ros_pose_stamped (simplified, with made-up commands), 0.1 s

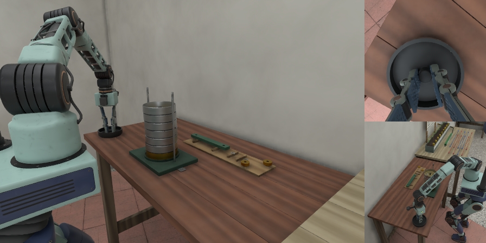R 356 533 34, 0 0 -100, 76 -65 0, 21. Base. Camera -24 -561 373, 59 76 -27, 79 -62 -2
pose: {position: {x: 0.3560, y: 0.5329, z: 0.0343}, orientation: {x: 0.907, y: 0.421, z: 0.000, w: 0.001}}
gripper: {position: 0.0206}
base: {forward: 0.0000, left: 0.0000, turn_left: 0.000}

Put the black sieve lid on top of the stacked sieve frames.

pose: {position: {x: 0.3560, y: 0.5329, z: 0.0398}, orientation: {x: 0.907, y: 0.421, z: 0.001, w: 0.000}}
gripper: {position: 0.0014}
base: {forward: 0.0001, left: 0.0002, turn_left: 0.000}
